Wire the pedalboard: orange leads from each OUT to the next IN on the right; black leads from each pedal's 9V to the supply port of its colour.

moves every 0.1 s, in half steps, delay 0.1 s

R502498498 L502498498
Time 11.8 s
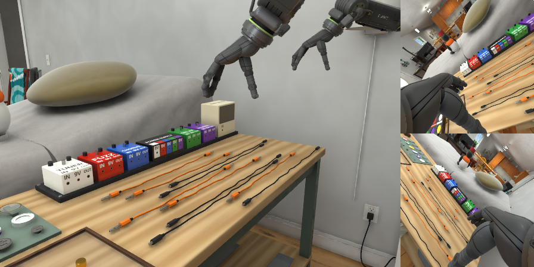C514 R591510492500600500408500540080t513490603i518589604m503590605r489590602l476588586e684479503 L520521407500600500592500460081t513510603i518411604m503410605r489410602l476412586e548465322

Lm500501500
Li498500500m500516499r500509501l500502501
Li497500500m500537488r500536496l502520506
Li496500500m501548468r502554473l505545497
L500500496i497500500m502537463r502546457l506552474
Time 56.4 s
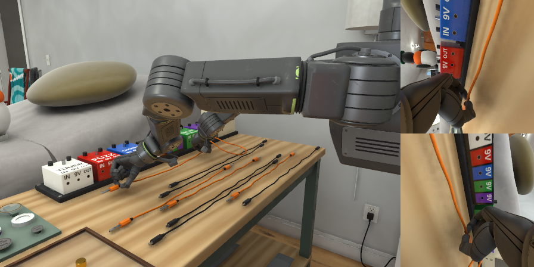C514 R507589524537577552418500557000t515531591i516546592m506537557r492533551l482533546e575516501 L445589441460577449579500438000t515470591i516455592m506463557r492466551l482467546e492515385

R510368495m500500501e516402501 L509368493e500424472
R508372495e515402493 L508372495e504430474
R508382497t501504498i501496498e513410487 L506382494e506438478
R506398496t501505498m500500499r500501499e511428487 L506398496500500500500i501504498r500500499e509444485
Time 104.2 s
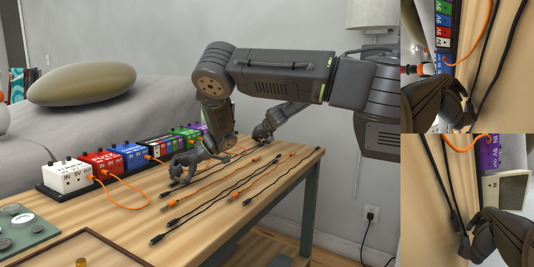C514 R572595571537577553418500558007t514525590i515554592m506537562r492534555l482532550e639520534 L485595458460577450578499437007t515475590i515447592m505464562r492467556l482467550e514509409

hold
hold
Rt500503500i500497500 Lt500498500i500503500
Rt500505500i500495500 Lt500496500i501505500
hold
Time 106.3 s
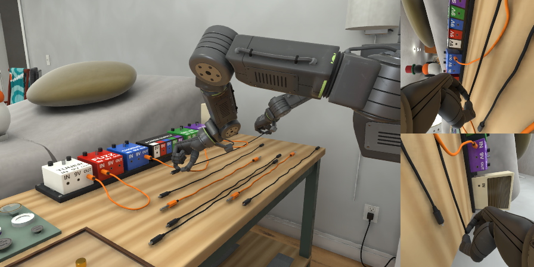C514 R574585570537577553418500557000t514531590i516546592m506537557r492534551l482533546e646514534 L487585457460577450578500437000t515470591i516454592m505464557r492467551l482467546e513499405

R525376482i501496498 L526378480i501504498r500499499e538388477
R519388483t501504498l500500499 L518388481t501496498l500500499e542400479
R513404489m500500499r500501499 L511404487t501495498m500499499r500499499e538420481
R507420492t501505498i501495498r500501498l500501499 L507420492i501505498m500499498r500499498
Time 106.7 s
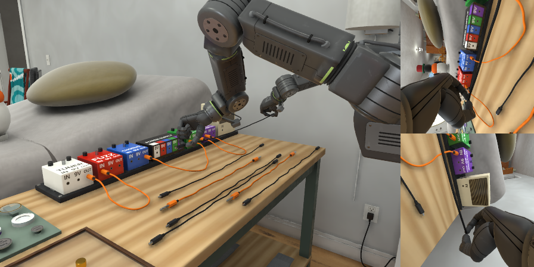C514 R578562566536577553418499557000t514531590i516546592m506537556r492535551l482534546e655508533 L491562453459577450578500437000t515470591i516454592m505464557r492465550l482466546e519480401

R504448496t500504498i500496498m500500498 L504448494t500496498i500503498
Rt500503499i500497499m500500499 Lm500500501r499500500
Ri500497498m500500501r500500501l500500501 Ll500500501
Rr500499501l500499501 Lr500501501
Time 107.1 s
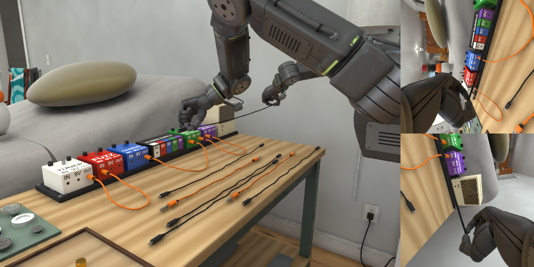C514 R579552566537577553418500557000t514531591i516546592m506537555r492536549l482535545e657505532 L492552452460577450578500437000t515470591i516454592m505463555r492465549l482466545e522473398

Lt500497499r500500501
hold
hold
R500498496
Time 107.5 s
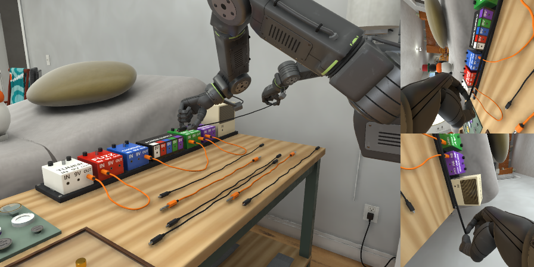C514 R579552566537577553418500558000t514531591i516546592m506537556r492535550l482534546e657505532 L492552452460577450578500437000t514470591i516454592m505463556r492465550l482466546e522473398

L498500496
R498496496
hold
hold
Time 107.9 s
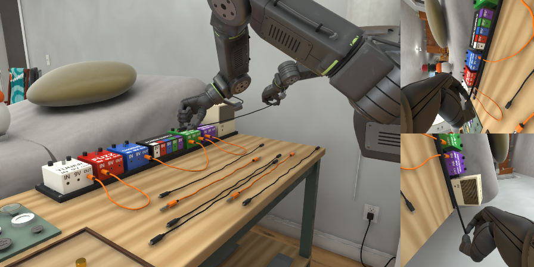C514 R579552566537577553418500558000t514531591i516546592m506537556r492535550l482534546e657505532 L492552452460577450578500437000t514470591i516454592m505463557r491465550l482466546e522473398

hold
hold
B501500500
B507500500
B517500500
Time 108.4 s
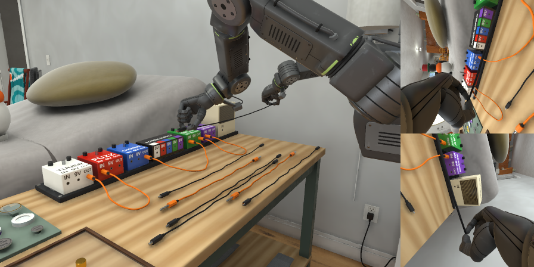C514 R579552566537577553418500558000t514531591i516546592m506537556r492535550l482534546e657505532 L492552452460577450578500437000t514470591i516454592m505463556r491465550l482466546e522473398

B522500500
B518500500
R500500498
hold
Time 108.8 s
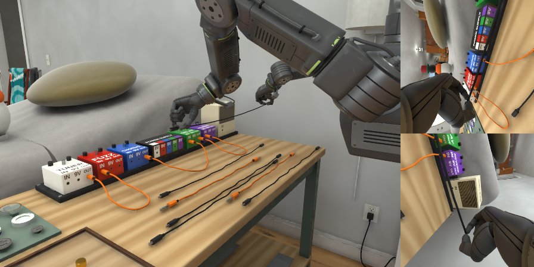C514 R572553571537577552418500558000t514531591i516546592m506537556r492535550l482534546e651505537 L485553457460577450578499437000t514470591i516454592m505463557r491465550l482466546e516473402

hold
hold
hold
hold
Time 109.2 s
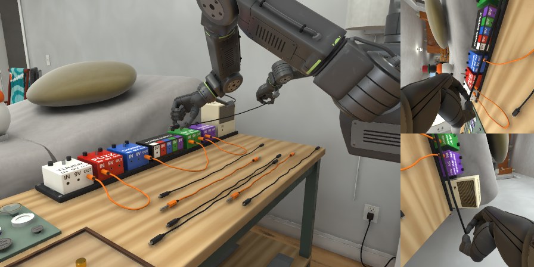C514 R574551569537577553418499558000t514531591i516546592m506537556r492535550l482534546e651505537 L487551456460577450578500437000t514470591i516454592m505463557r491465550l482466546e516473402

hold
hold
hold
hold
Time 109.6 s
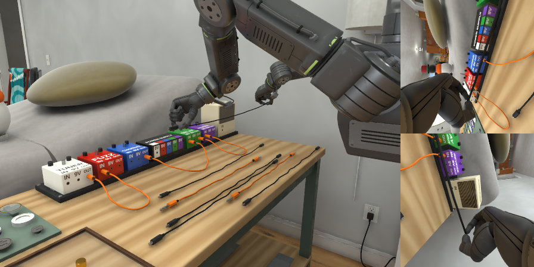C514 R573552570537577553418500558000t514531591i516546592m506537556r492535550l482534546e651505537 L486552457460577450578500437000t514470591i516454592m505463557r491465550l482466546e516473402

R474500478500494500500 L494500504500506500500
R447500458500486500500 L489502507500514500500
R419500431500478500500e430476503 L483502511500522500500
R402500418500472500500e416468499 L481504513500528500500
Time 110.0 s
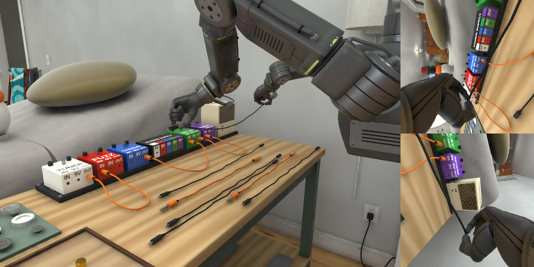C514 R570552568535577553417500555000t514531591i516546592m506537556r492535550l482534546e648504537 L485552457458576451576500435000t514470591i516454592m505463557r491465550l482466546e516473402

R393500411500468500500e406466495 L479506514500532500500
R391502409500466500500e402476490 L479508516502532500500e480520476
R391506409500466500500e403484486 L479512516502534500500e470534468
R389506409500464500500e403492484 L479514516502534500500e463544461
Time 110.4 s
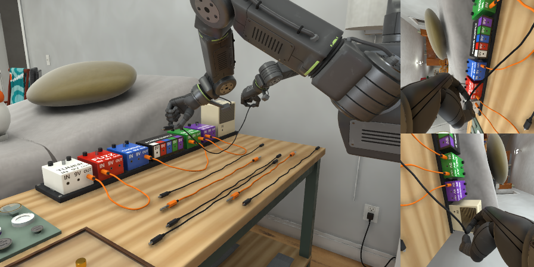C514 R555552556528576558410500543000t514531591i516546592m506537556r492535550l482534546e634499537 L482553460452576457566499425000t514470591i516454592m505463557r491465550l482466546e514474399

R389506409500464502500t501504498i501496498e405496481 L477518514500536500500e461550459
R389508409500462502500e408500477 L477520516500538500500e463552459
R391512411500460502500t501505498m500500499r500501499l500500499e412504473 L477524516500540500500t501496498i501504498
R390512413500458500500l500501499e416510471 L477526516502542500500
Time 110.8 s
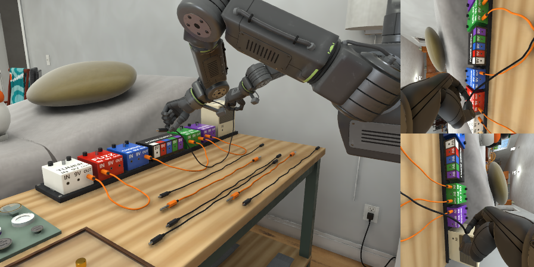C514 R534554540514576563402500522000t514531591i516546592m506537556r492535550l482534546e618498534 L478556464444577469548499412000t514470591i516454592m505463557r491465550l482466546e508481393

R390516413500456500500e420524472 L477530516502544500500t501495498i501505498m500500499r500500499l500500499
R392516415500454502500i501495497m500501499r500500499l500501499e424528470 L477534516502546500500
R394520417500452502500e430528468 L477538516502548500500m500500498r500500498
R396520422500450502500e433524465 L477542516502548500500l501499499
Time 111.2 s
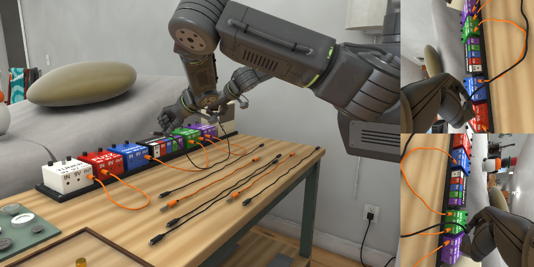C514 R515556526499576565400501498000t515531591i516546592m506537555r492535549l482535545e604500529 L474561468438577483525500403000t515469591i516455592m505463556r492465550l482466545e505487388

R401522426500448502500e437522463 L477542514502550500500
R407524433500448502500 L477544514500550500500
R414524441500448502500 L479544512500550500500
R422524450500448502500 L479544514500550502500
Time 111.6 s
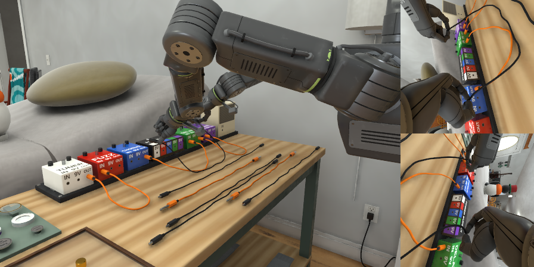C514 R497560514481576562405501470000t515531591i516546592m506538555r492535548l481535544e594504523 L469568471436577501498500400000t515469591i516455592m505463555r492465548l482465544e502492385

R431524457500448502500 L479544512502550500500
R437524465498448502500 L479542512502550500500
R444524472500448502500 L481540511502550500500
R449520480500450502500 L481538513500550500500
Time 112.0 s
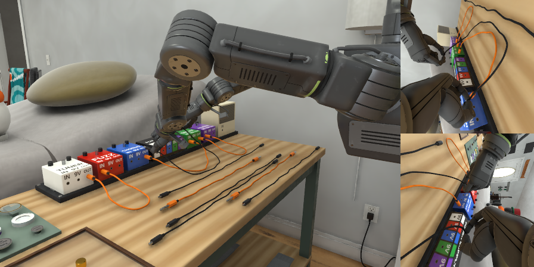C514 R484565506465577554417501444000t515531591i516546592m506538555r492535548l481535544e586507518 L465576474439577519470500405000t515469591i516455592m505463555r492465548l482465544e501498385

R459518489500454502500 L483532511500546500500
R466516493500460504500 L485528511500540500500
R472518498500472504500 L485526511500528500500e496548526
R476518502 L485526513
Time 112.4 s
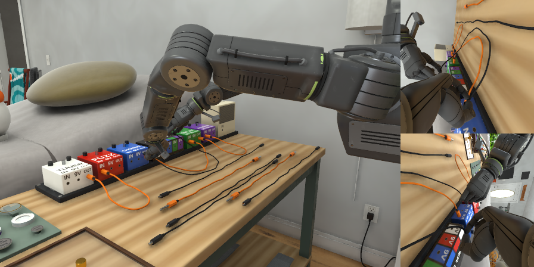C514 R476568503452577542435501424000t515531591i516546592m506538555r492535548l481535544e582512513 L462582476446577535446500416000t515469591i516455592m505463555r492465548l482465544e500503389

R484514503 L487518509
R492508501500498500500i500496498
Rt500504498 Lt500496498i500504498
Rt500503498i500497498m500499501r500500501l501499501 Lt500497498i500503498m500500501r500500501l500501501
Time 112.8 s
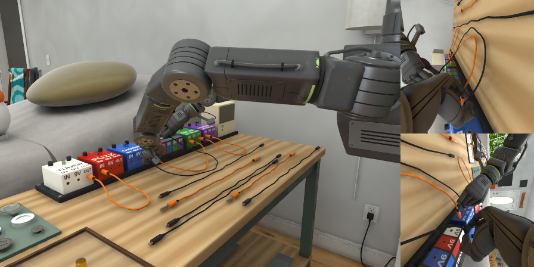C514 R472571503449576539440500420000t515531591i516546592m506538555r492535548l481535544e579519511 L460585478449577538440500420000t515469591i516455592m505463555r492465548l482465544e500509392

Rm500499502 Lm500500502
Rr500500502 Lr500500502
Rl500500501 Ll500500501
hold
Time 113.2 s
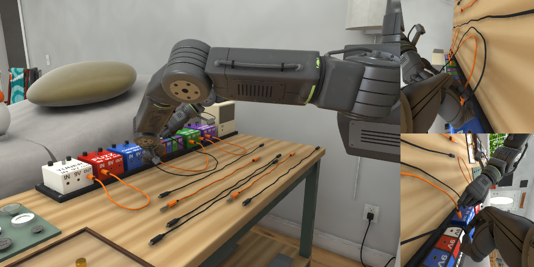C514 R472571503449577539440500420000t514531590i516546592m506537556r492535549l482534545e579520511 L460585478449577538440500420000t514469590i516455592m506463556r492465549l482466545e500509392

R506496500 L504496502
hold
R506498500
L504498500
hold
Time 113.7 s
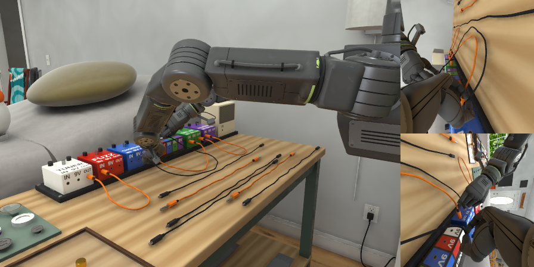C514 R472571503449577539440500420000t514531590i516546592m506537556r492535550l482534546e580520511 L460585479449577538440500420000t514469590i516455592m506463556r492465550l482466546e500509392

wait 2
L502498500496500494500
L500498502491498487500e506500527
L498498504486498479500
L498498504482496477500e510504547
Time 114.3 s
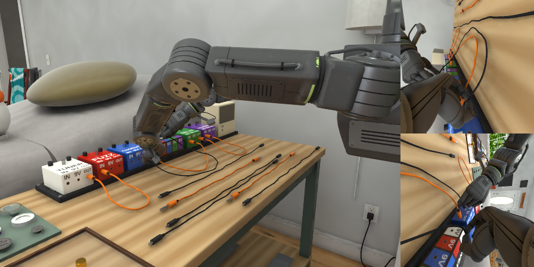C514 R472571503449577539440500420000t514531590i516546592m506537556r492535550l482534546e580520511 L460585479451579537440500420000t514469590i516455592m506463556r492465551l482466546e501508393

L498498504480496474500
L498498502482496477500e511518541
L498498502484496479500
L498500500485496483500
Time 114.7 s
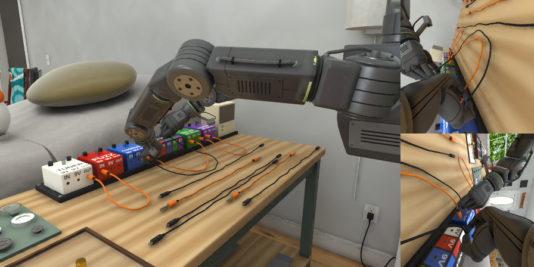C514 R472571503449577539440500420000t514531590i516546592m506537556r492535550l482534546e580520511 L460586479462588528442500419000t514469590i516455592m506463556r492465551l482466546e502508400

L498500502
L496498504494500494500
L495498508498500498500e505528514
L493498508e503532512
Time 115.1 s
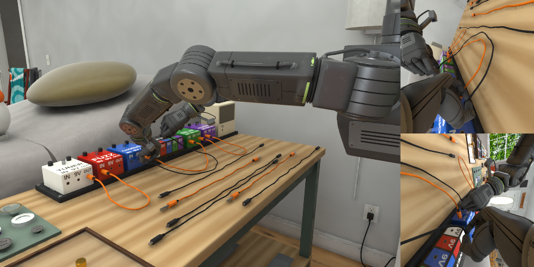C514 R472571503449577539440500420000t514531590i516546592m506537556r492535550l482534546e580520511 L459586479468592521443499418000t514469590i516455592m506463556r492465551l482466546e504511405

R504498498 L494498506e501530510
L492498505
hold
hold
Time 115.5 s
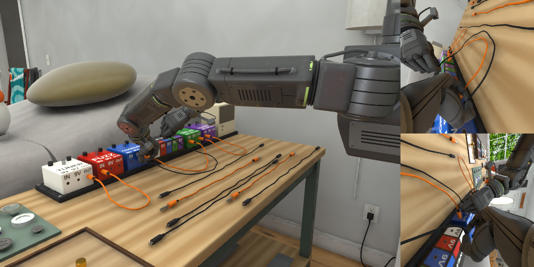C514 R472571503449577539440500420000t514531590i516546592m506537556r492535550l482534546e580520511 L457586480469593521443499418000t515469590i516455592m506463556r492465551l482466546e504515406

hold
Lt500496499i501504498
Li501505498r500500499l501500499
Lt500495498m500500499
L500498502504500504500m500500498r500500498
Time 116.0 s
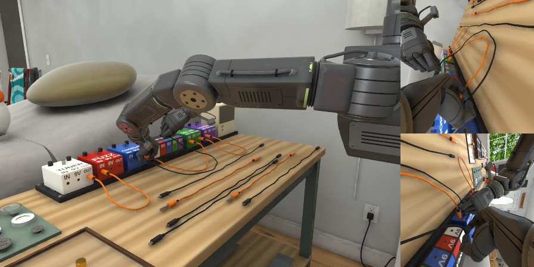C514 R472571503449577539440500420000t514531590i516546592m506537556r492535550l482534546e580520511 L457586481469593521443499418000t516469590i516454592m506463556r492465550l482466546e504516406

L496498504509500511500l500499499
L492498505513500519500
Re498504496 L490498505516500523500e487514465
L488498505518500525500e487518459
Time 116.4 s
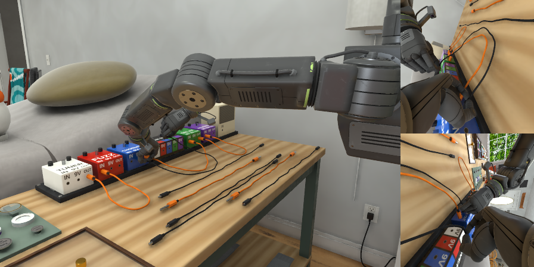C514 R472571503449577539440500420000t514531590i516546592m506537556r492535550l482534546e580520511 L456586481464590525443500418000t516469590i516454592m506463555r492465549l482465544e503515404

Re498498498 L486498505518500523500e491526463
L488498505516498521500
hold
L492496503
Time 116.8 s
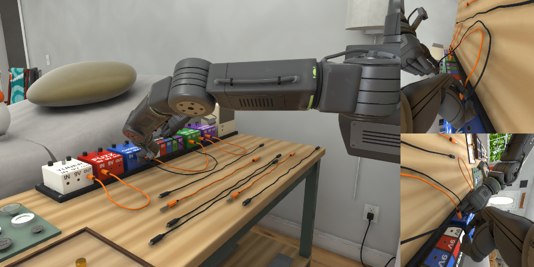C514 R473571503448576539440500420000t514531590i516546592m506537556r492535550l482534546e580520511 L455586482453582533443500418000t516469590i516455592m506463554r492465549l482465544e501517397

L500496498
L504496494
L509496493500500502500
L511496493
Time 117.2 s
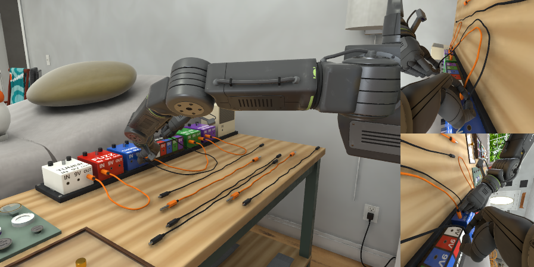C514 R472571503449577539440500420000t514531590i516546592m506537556r492535550l482534546e579520511 L456586482452581534443501418000t516469590i516454592m506463554r492465549l482465544e501517395

hold
Lt500497499i501504498
Lt501496498i501505497m500500501
hold
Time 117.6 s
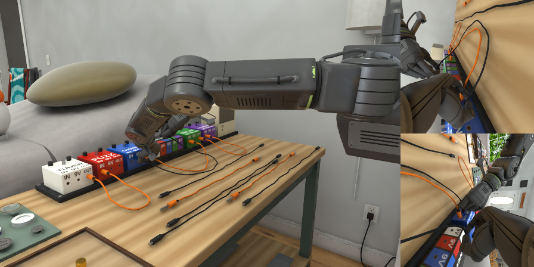C514 R472571503449577539440500420000t514531590i516546592m506537556r492535550l482534546e579519511 L456586481451581534443500418000t514469590i516454593m506463554r492465549l482465544e500516393

Lt501495498
Lm500500499
Lt500498499i500502498m500500501r500500501l500500501
Lt500502500i499497499m500500505r500501504l500500502
L508494497t500505500i499493499r500501503l500501503
R506498498 L508488495t500506500i499493499r500502504
R512498503 L510472495502502502500m500500502r500501503l500501502
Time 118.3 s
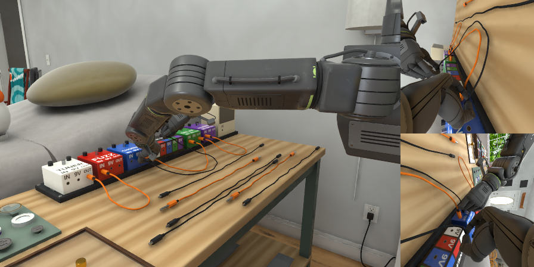C514 R472571503449577539440500420000t514531590i516546592m506537556r492535550l482534546e580519511 L456586481451581534443500418000t514470590i515453592m506463558r492466551l482465546e500515393

R522502506 L512456495m500500502
R543518513 L520436504504504504500l500500501
R559536521 L527426516504504506500t501500500r500500501l500500501
R556556524 L525438534506504506500m500500501r500499501l501501502
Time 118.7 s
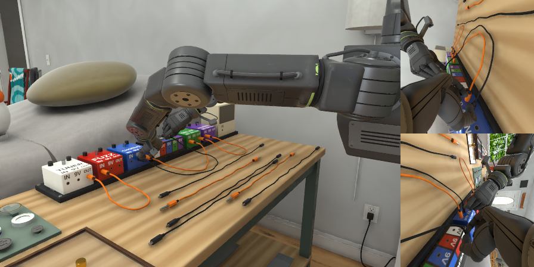C514 R474572504449577539440500420000t514531590i516546592m506537556r492535550l482534546e582518513 L458582480451580535442500418007t514475590i515447591m506463561r492467554l482466548e500511390

R541566519 L520458546504504506500
R521562512 L515478545
R510548507 L509488535502502502500
R504526502 L506494521
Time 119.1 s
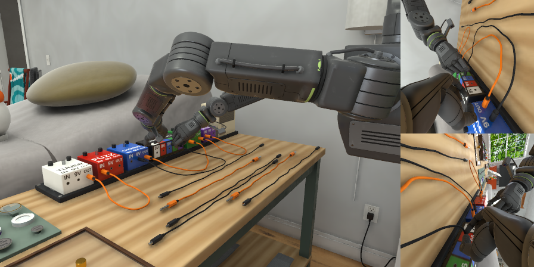C514 R482582508448576539440500420000t514531590i516546592m506537556r492535550l482534546e587522518 L461572486449577538441500420007t515475590i515446591m506463562r492466555l482467550e501506393

hold
hold
hold
hold
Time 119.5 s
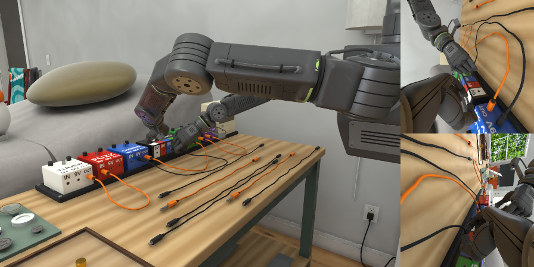C514 R482585508449577539440500420000t514531590i516546592m506537556r492535550l482534546e587525518 L462571489449577539440501420007t515475590i515446591m506463562r492466555l482467550e501506395

R502498498498502500500
R502498498496502498500
R502498498496502496500
R502498500496502496500
R498498502
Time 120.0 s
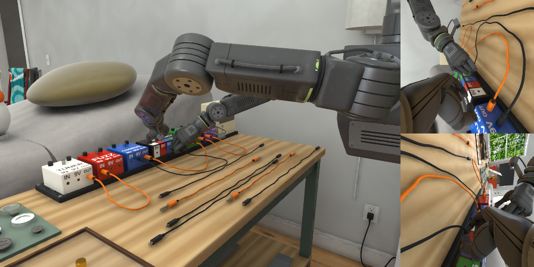C514 R482586508450578538439500420000t514531590i516546592m506537556r492535550l482534546e586526517 L462571489449577539440501420007t515475590i515446591m506463562r492466555l482467550e501506395

R496498504
R492498505
R491498507
R491498507
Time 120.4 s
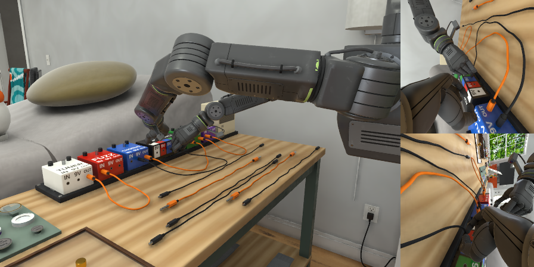C514 R480586509451579537439500421000t514531590i516546592m506537556r492535550l482534546e586527516 L462571489449577539440501420007t515475590i515446591m506463562r492466555l482467550e501506395

R491496509
R493498508
hold
Rt500504499
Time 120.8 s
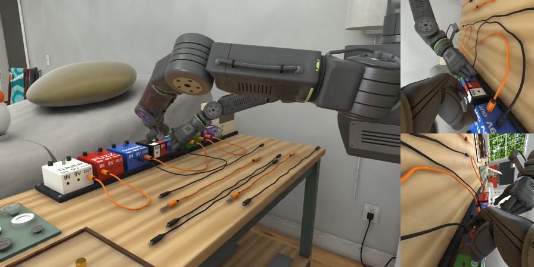C514 R479585510451579537439500421000t515530590i516546592m506537556r492535550l482534546e584529515 L462571489449577539440501420007t515475590i515446591m506463562r492466555l482467550e501506395

Ri501496498
Rt500505498i501495498m500500499r500500499
Rl500500499
R500498502m500500498r499500498
R496498504
R493498508t500505498m500501499l500501499
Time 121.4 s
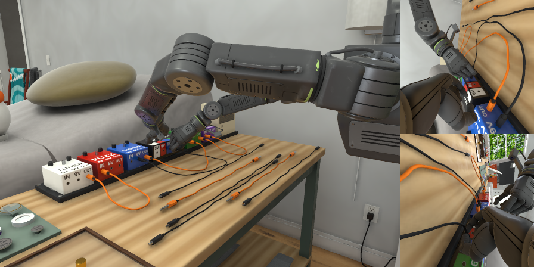C514 R479586510451579537439500421000t515531590i516546592m506537555r492535549l482534545e584529514 L462571489449577539440501420007t515475590i515446591m506463562r492466555l482467550e501506395

R491498509
R489498513
R489500515
R489500515
